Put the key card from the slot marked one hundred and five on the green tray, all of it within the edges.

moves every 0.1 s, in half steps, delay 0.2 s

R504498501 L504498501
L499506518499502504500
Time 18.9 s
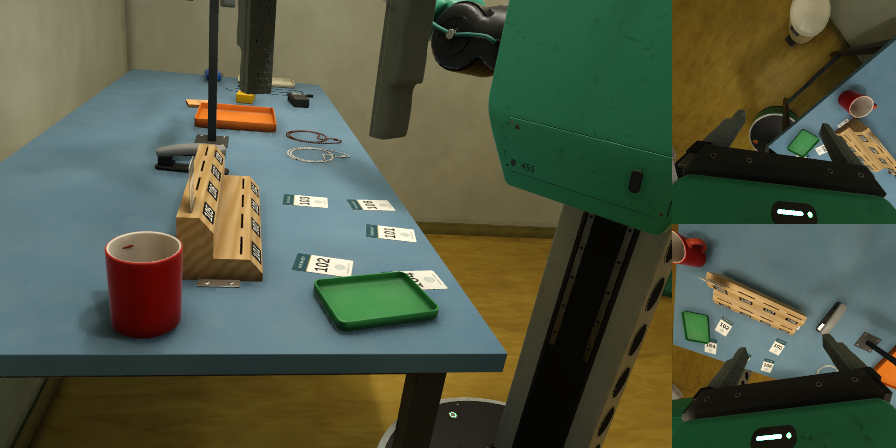C522 R448503469500600501432500573110e494463549 L495512330500600500432500573110e587469315

L492518545495504509500
L485530569494506513500
L479536583492508514500
L478538589491508516500e476502518
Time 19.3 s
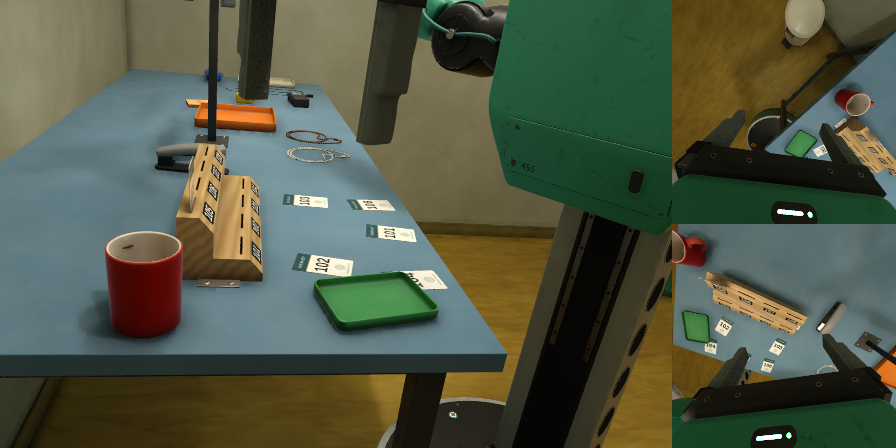C522 R448503469501600501432500573110e494463549 L493516338494600498434498575110e586470315

L477538591493510519500e474500520
L478538589493510519500
L478538589491510518500
L478538589490510520500
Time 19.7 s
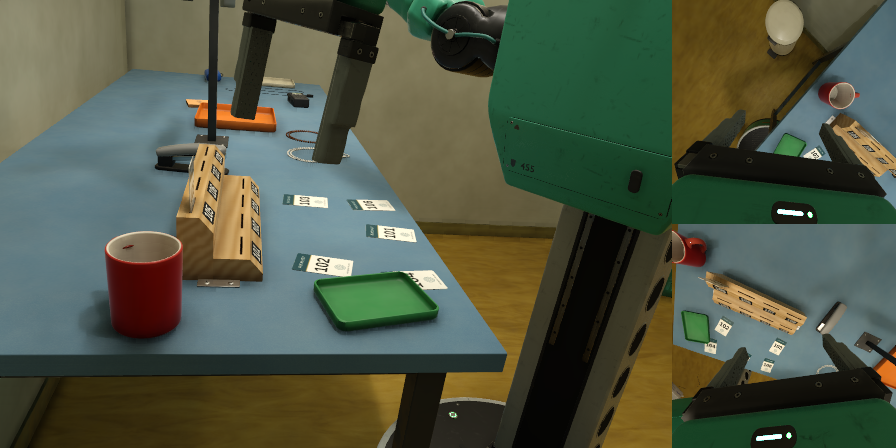C522 R448503470501600501432500573110e494463549 L488523355483598493439495579110e582470318

L478540589490512522500e464504534
L476540589490512522500e460502541
L474540588489512524500
L474540588489512526500
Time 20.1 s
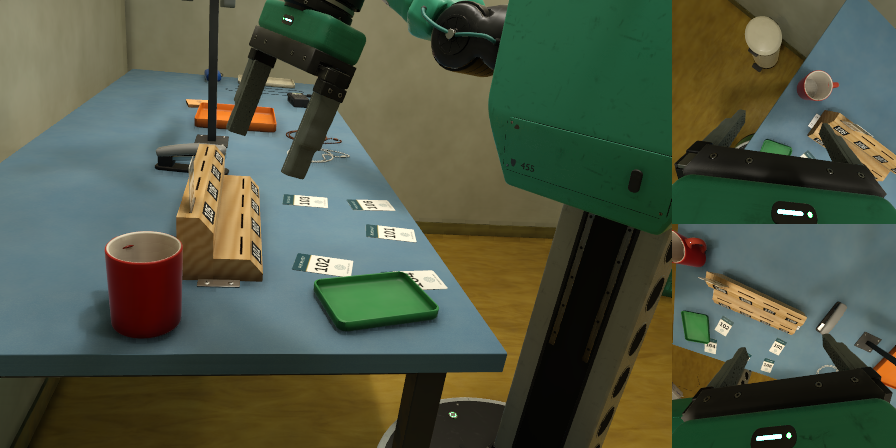C522 R448504469501600501432500573110e494463549 L482533377466593487447493585110e572471327

L474542586488514528491
L473540584488516530500e456512554
L473538578486516529491e458512557
L473534569486516529500e460516555
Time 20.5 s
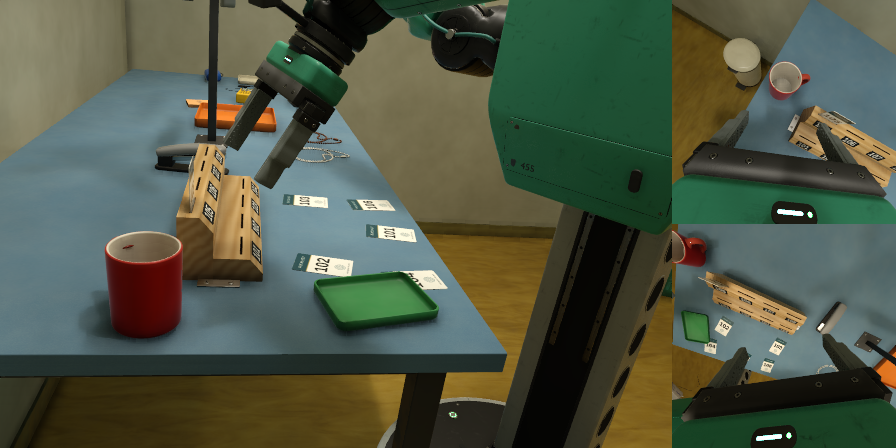C522 R448504470501600501432500573110e494463549 L476542394450585484456491590101e565472334

L475532562486516529491
L478530552485516531500
L478528542485514531491
L480524534486514529500
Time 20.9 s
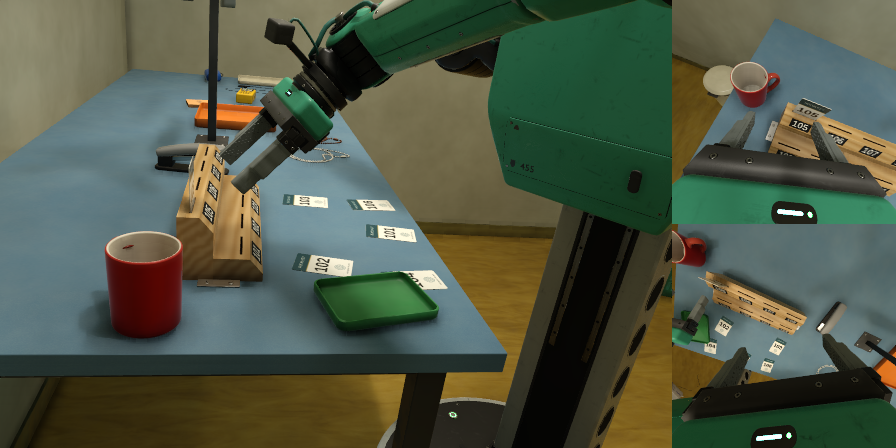C522 R448504470501600501432500573110e494463549 L469550410429568482471494595083e555477348

L481520526486516529500
L486516515488514528500e488550499
L492510508492512523500e492566485
L498506501494508513500e495552486
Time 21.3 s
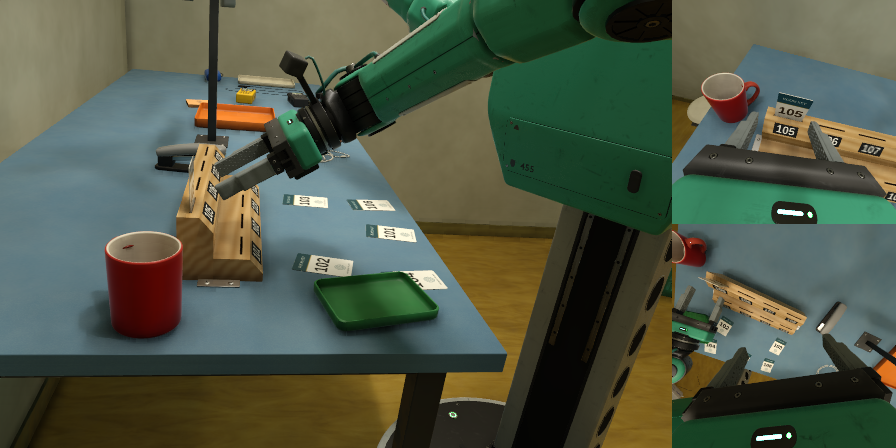C522 R448504470501600501432500573110e494463549 L465555416414549485482498598074e551485352

L500500500
hold
hold
hold
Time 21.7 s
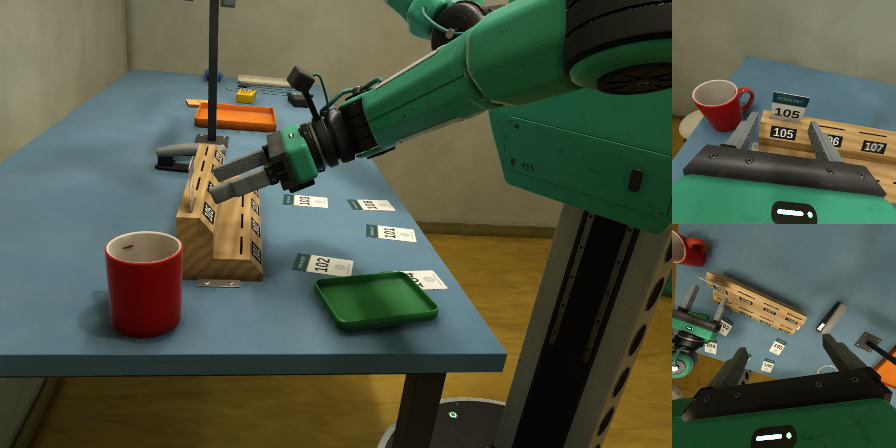C522 R448504469501600501432500573110e494463549 L464556416411544487485500599074e551491349

hold
hold
L505496497
hold
hold
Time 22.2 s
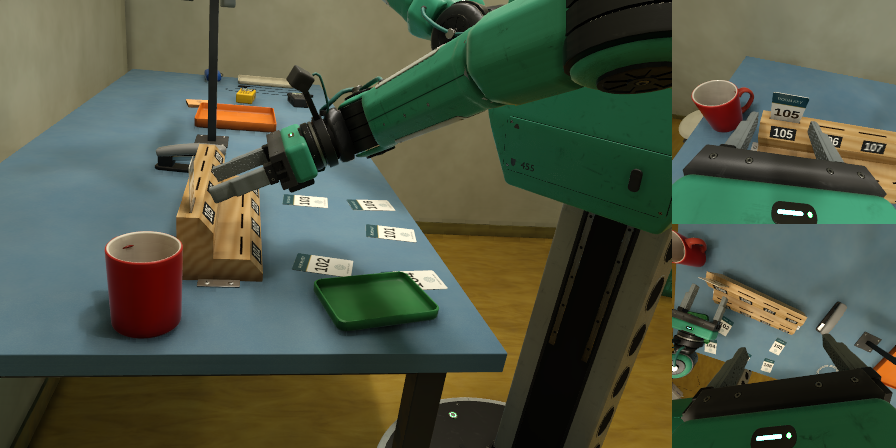C522 R448504469501600501432500573110e494463549 L464556416411544487485500599074e551491349

L500498500
L487498503
L472496505e494524507
L466500503e493544504
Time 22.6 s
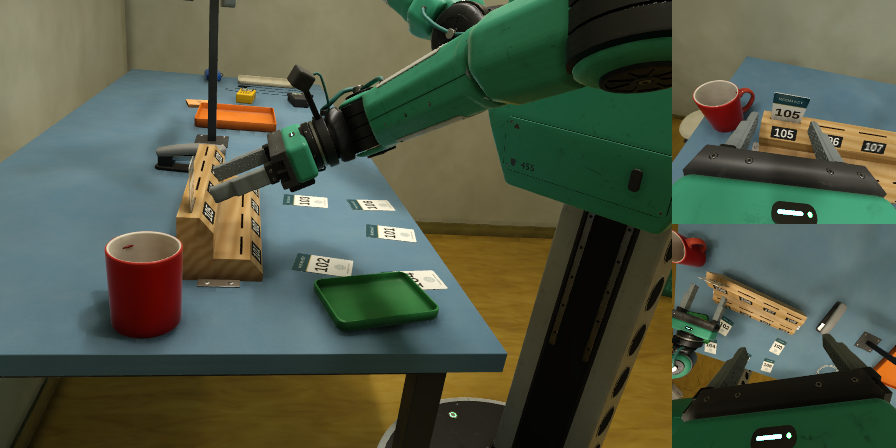C522 R448503469501600501432500573110e494463549 L463556416411544487485500599074e551491349

L471506498500500500494e495536503
L482504497
L492502500499500502500
hold
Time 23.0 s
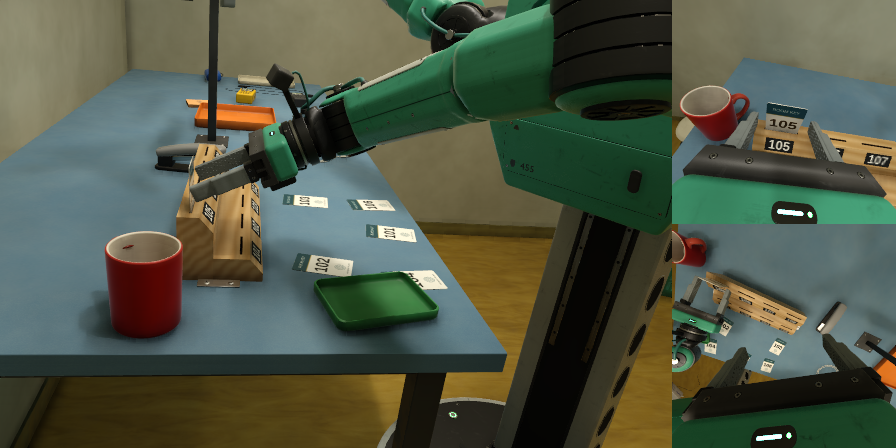C522 R448504469501600501432500573110e494463548 L456557416411544487485500599068e550497350

hold
hold
L502498499500500500482
hold
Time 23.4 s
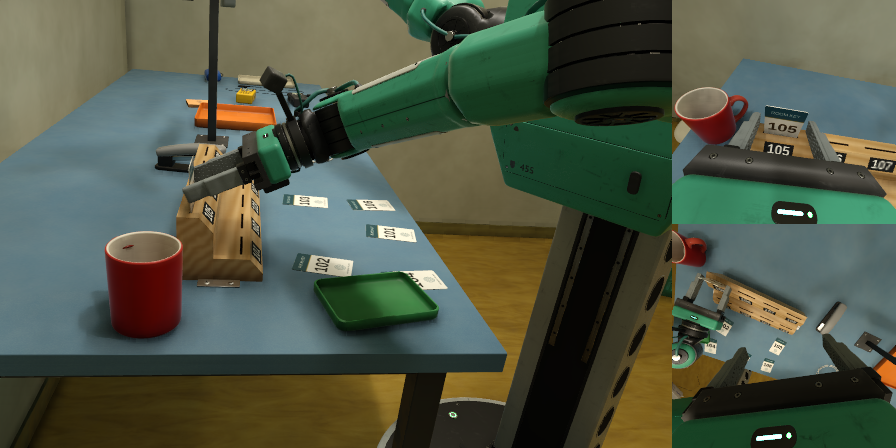C522 R448504470501600501432500573110e494463548 L455557416411544487485500599068e550497350

hold
hold
hold
L502498501500500500496
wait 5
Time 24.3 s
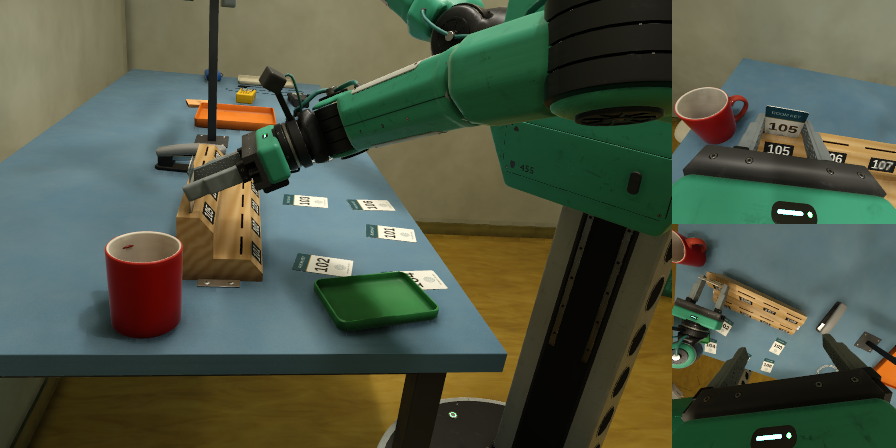C522 R448504469501600501432500573110e494463548 L455558416411544487485500599053e550497351

hold
L502480501
L502462501
L502450501
L504448501e504466499
L511460499502498492500
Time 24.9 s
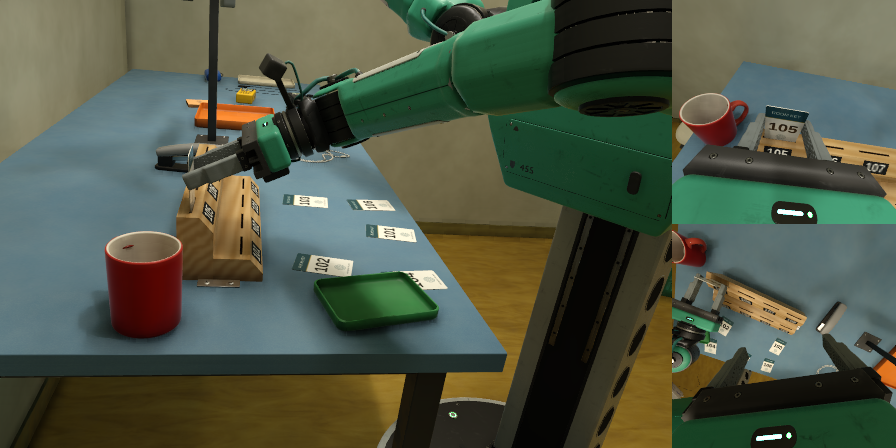C522 R448504469501600501432500573110e494463548 L455553416411544487485500599053e550495350

L520476495505498481500
L532488490508496471500
L541492486509496467500
L551498487509496465500e516474479
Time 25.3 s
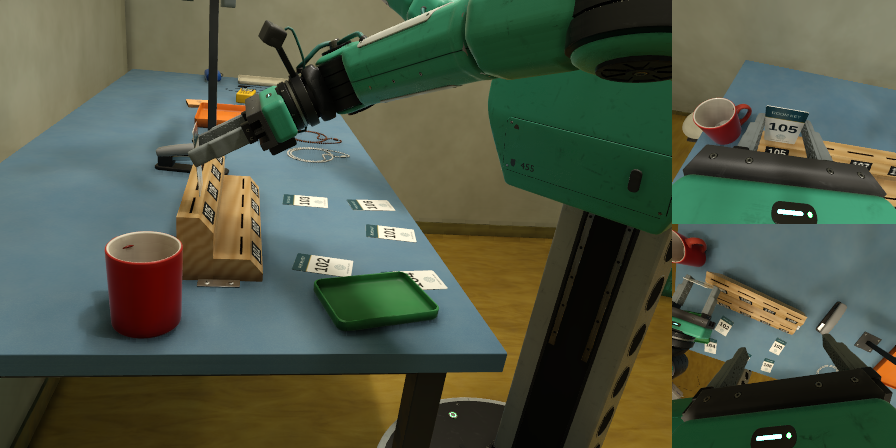C522 R448504470501600501432500573110e494463549 L459545415418555487483499599053e552487348

L558500485510494463500
L562506484511494461500
L565514483511496461500
L567520481510496463500
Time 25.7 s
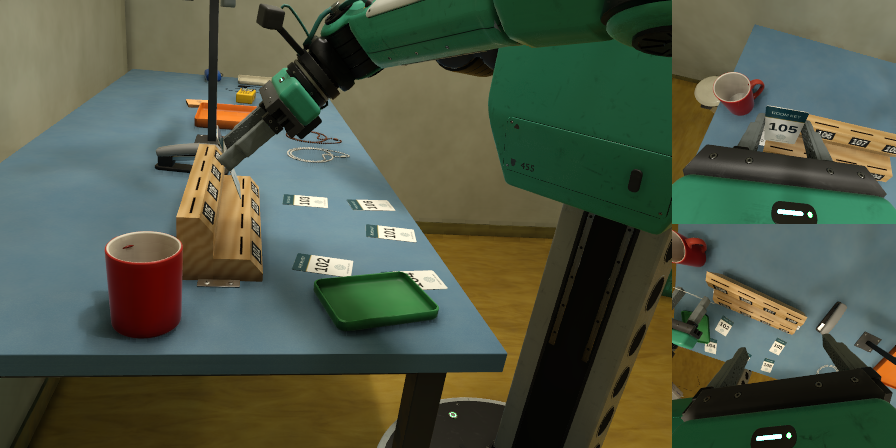C522 R448504470501600501432500573110e494463549 L470546412436576489479497598053e556483343

L572524478510494463500e516504473
L574528479508494463500e513510477
L574530481508494463500e511522476
L574536481511494461500e511528474
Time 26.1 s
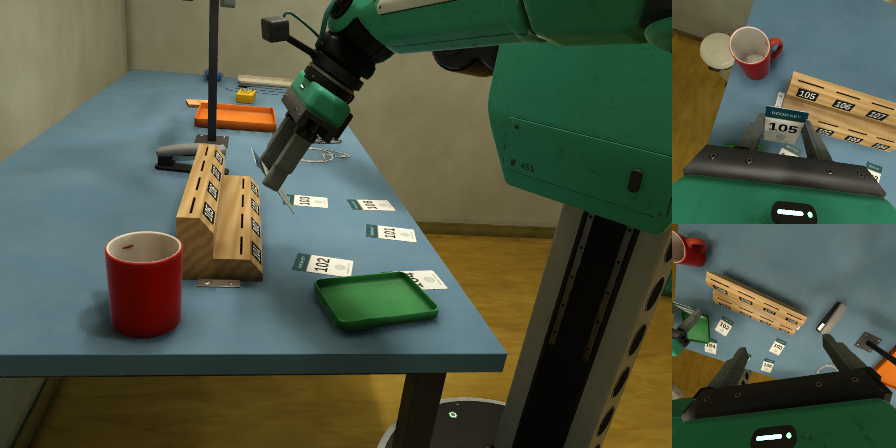C522 R448504469501600501432500573110e494463549 L483550408455589493475495597053e559484338

L572538480510496463500
L570542480510496463500
L567544483510494463500
L562548484509494461500
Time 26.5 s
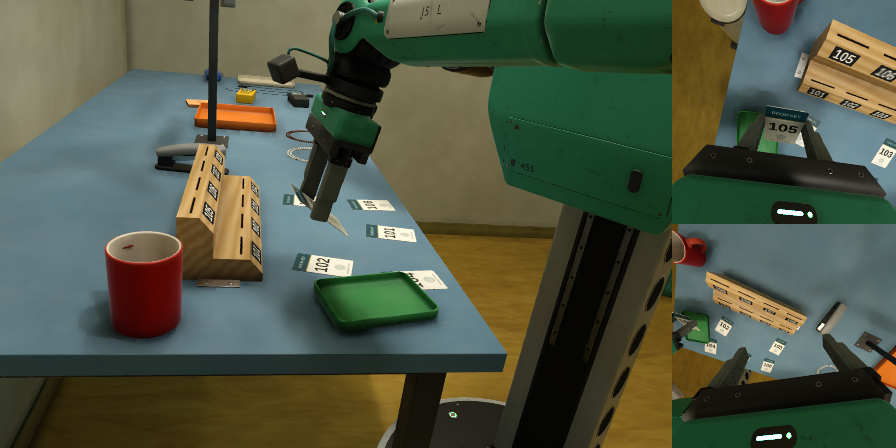C522 R448503469501600501432500573110e494463549 L498558404481598499471496596053e562488332

L558548487508496463500
L551550489510496463500
L544548491509494465500
L533542494508496471500e493540504
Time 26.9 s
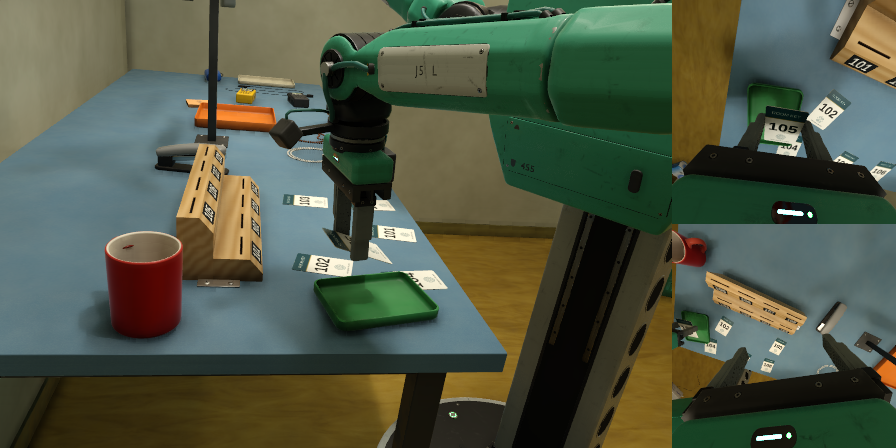C522 R448504470501600501432500573110e494463549 L512570401512599507466498594053e564500327

L521530498506498479500e494524507
L513516499503498488500e494512507
Re499500498 Le497508503
hold
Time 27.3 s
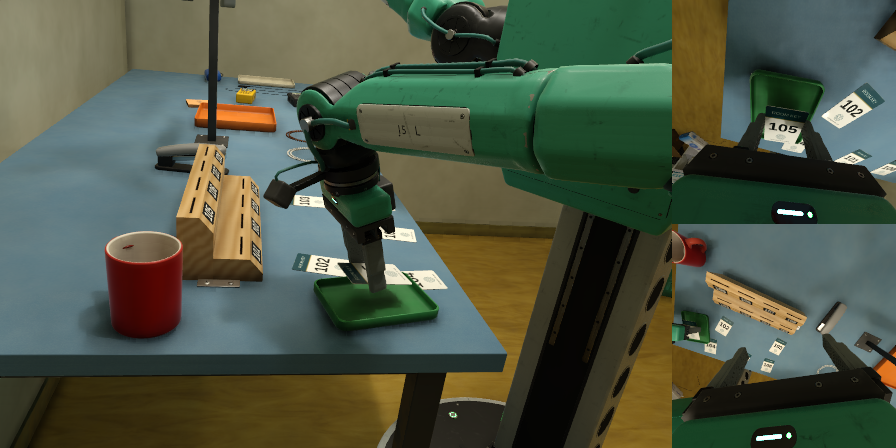C522 R448504469501600501432500573110e494463549 L516577400528595511464499593053e564506327

hold
L505512497498502501500
L507526496497502503500
L505530497499502504500
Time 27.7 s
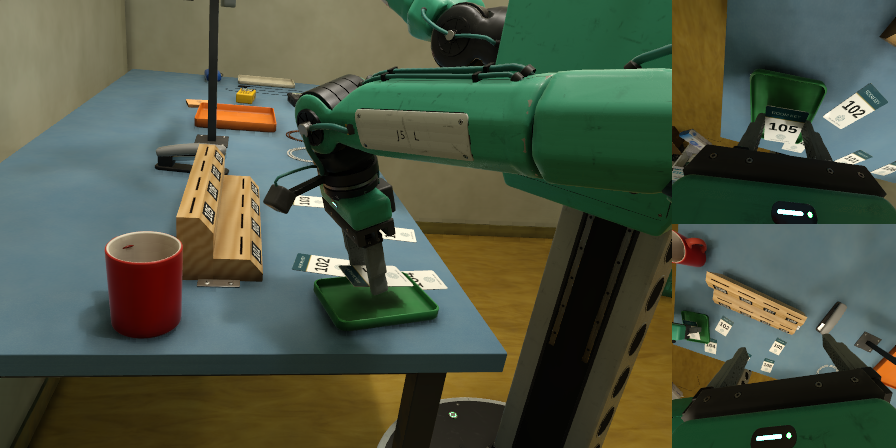C522 R448503470501600501432500573110e494463549 L517578400528595511464500593053e563507327

L502524499
L502516499
L502510501
hold
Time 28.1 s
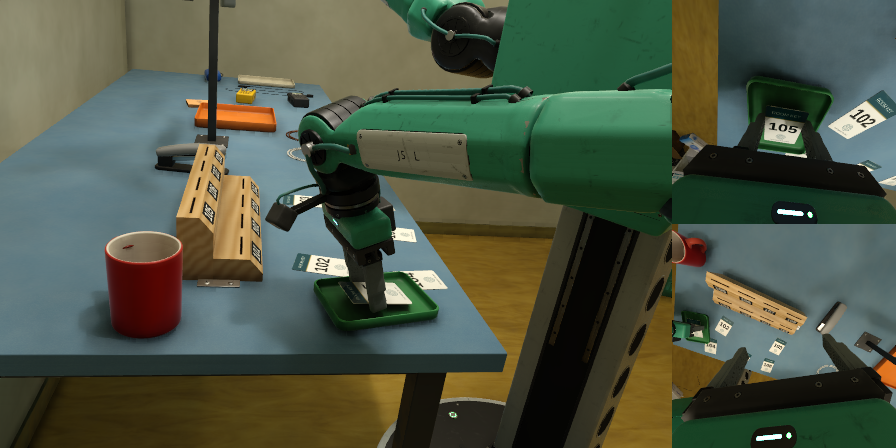C522 R448504469501600501432500573110e494463549 L517583400527596510465500594053e564510327

hold
hold
L504498499500500500511
hold
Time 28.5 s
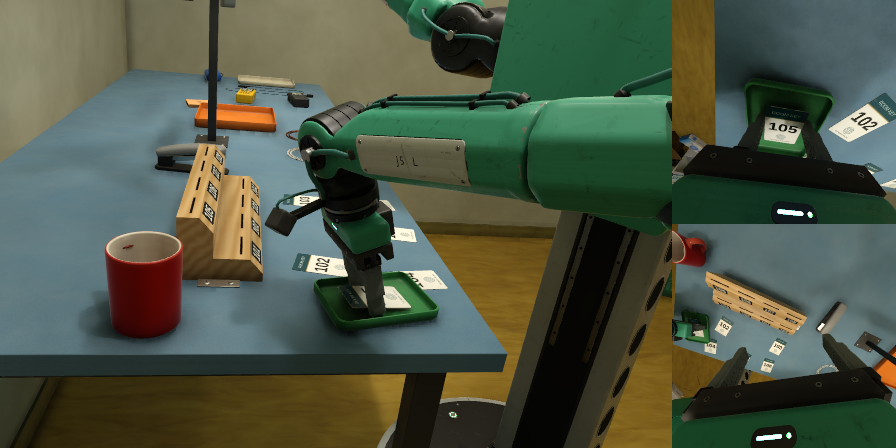C522 R448504470501600501432500573110e494463549 L517584400527596510465500594053e564510327

hold
hold
L502484501
L502458501
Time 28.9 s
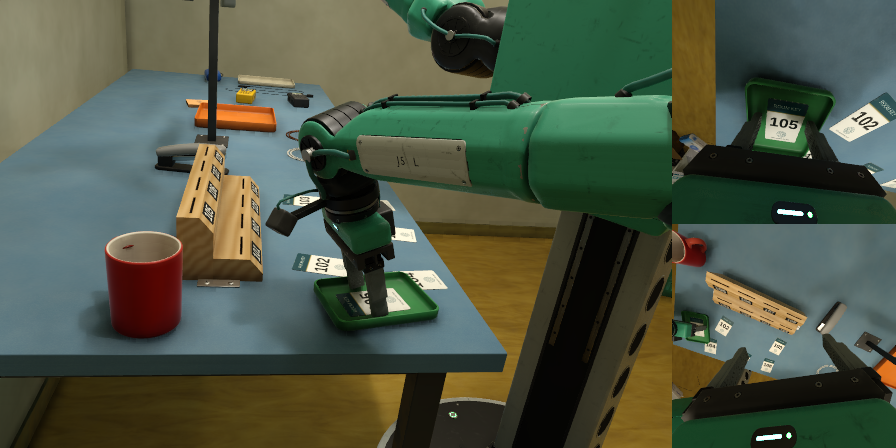C522 R448504469501600501432500573110e494463549 L517584400527596510465500594064e564510327

L502430501
L502410501e503452497
L502410501500500500540e502450499
L504428501500500500540e502460501
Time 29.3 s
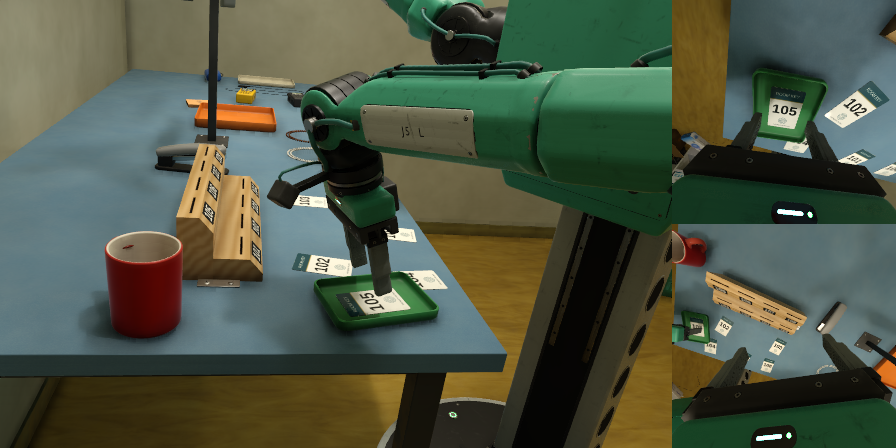C522 R448503469501600501432500573110e494463549 L517571400527596510465500594064e564503326

L504454501500500500540
L502478501500500500525
hold
hold
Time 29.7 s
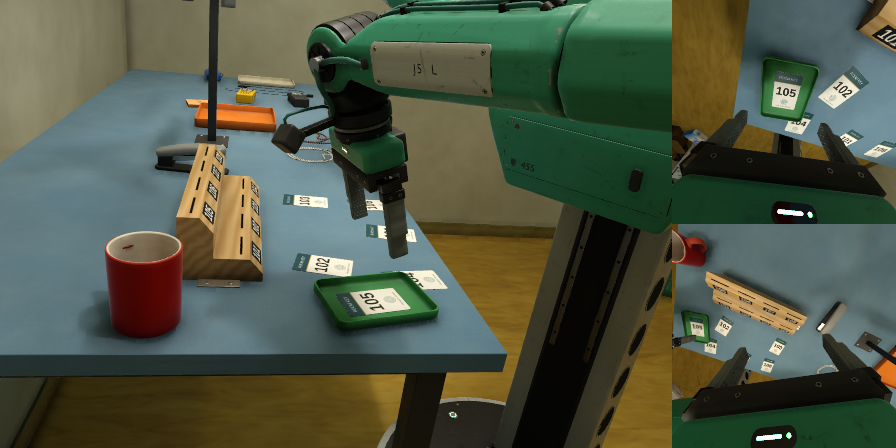C522 R448504470501600501432500573110e494463549 L517560400527596510465500594104e565497326

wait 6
L504498499
hold
hold
hold
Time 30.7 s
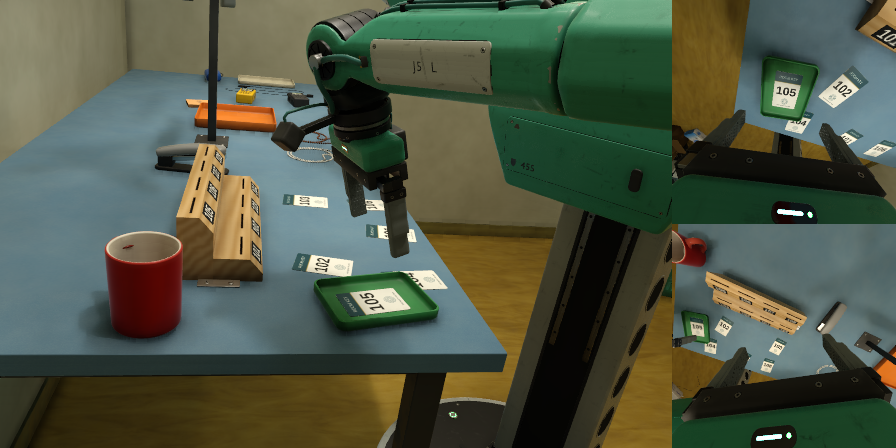C522 R448504469501600501432500573110e494463549 L517560400527596510465500594110e565497326

hold
hold
hold
hold
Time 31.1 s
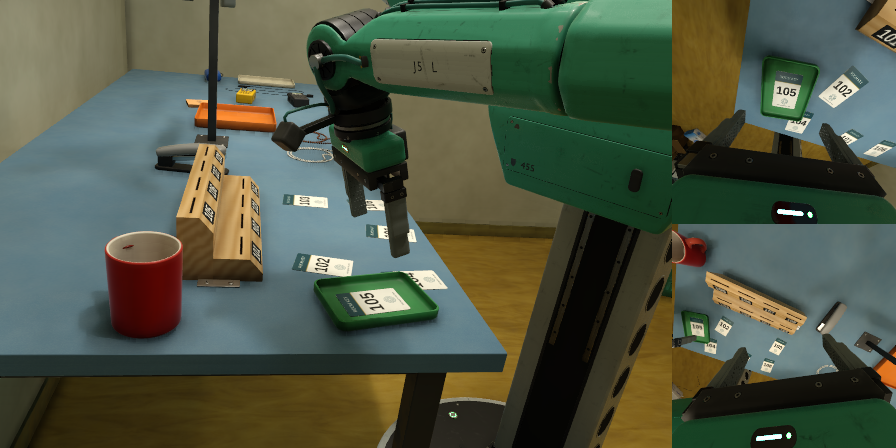C522 R448504469501600501432500573110e494463549 L517560400527596510465500594110e565497326

hold
hold
hold
hold
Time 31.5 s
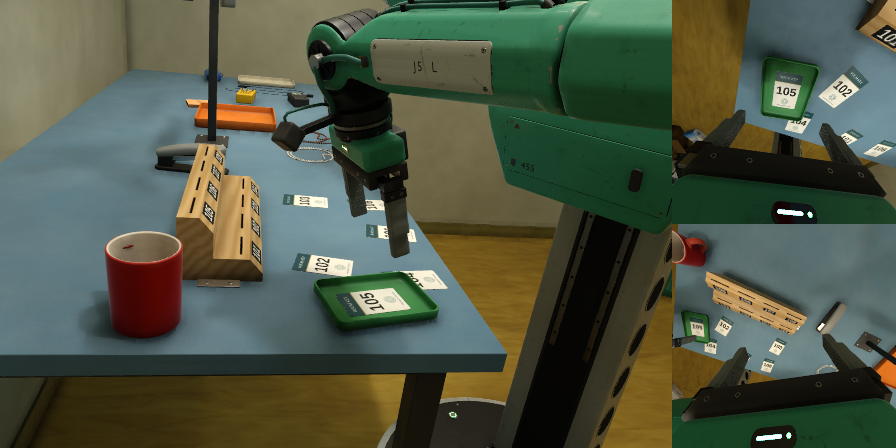C522 R448504469501600501432500573110e494463549 L517560400527596510465500594110e565497326

done
